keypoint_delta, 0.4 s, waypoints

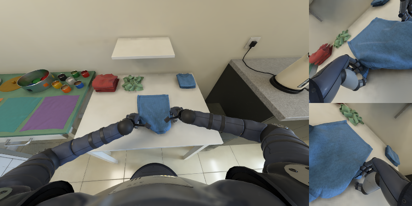R 129 637 348, -1 100 0, -21 0 98, 27, tips 15 26 124, 21 68 126, 4 67 125, -12 67 122, -28 69 109. L -116 636 301, 0 100 1, -2 1 -100, 24, tips 15 -28 124, 21 -67 125, 4 -67 125, -13 -66 122, -27 -68 109. Base. Camera 652, 0 80 60, 100 0 0

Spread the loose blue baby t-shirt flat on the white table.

R500501500498500511503500488t500505500i500492499m500492500r500492500l500493500 L500502500499500509499501488t500494500i500507500m500506500r500509500l500508500 B500500500
